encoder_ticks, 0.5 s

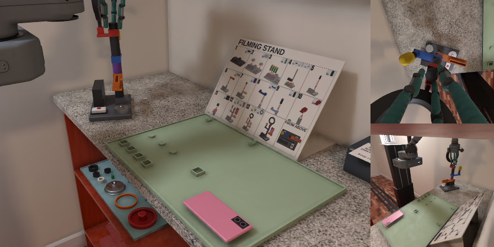R joints 7 -53 31 92 -5 59 173, 484 322 1203, -2 20 -98, 51 -84 -18, 38. Torso joints 980. Camera -2 -810 1386, 52 74 -43, 82 -57 -1
2127,1447,2397,3090,1995,2722,4011,38,980

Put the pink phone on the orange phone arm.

2133,1469,2375,3071,1984,2773,3976,38,980
